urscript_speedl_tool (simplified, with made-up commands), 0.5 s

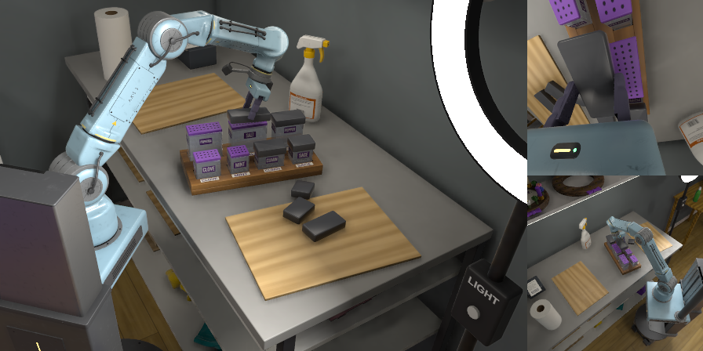R -25 749 1361, -34 92 -18, -26 9 96, 53. Base. Camera 936, 2 59 81, 100 -3 0

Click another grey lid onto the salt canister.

speedl(in_tool([-0.024, 0.077, 0.018, 0.03, 0.01, -0.07]), a=5)
rq_move(99)
set_base([0.000, 0.000, 0.000])
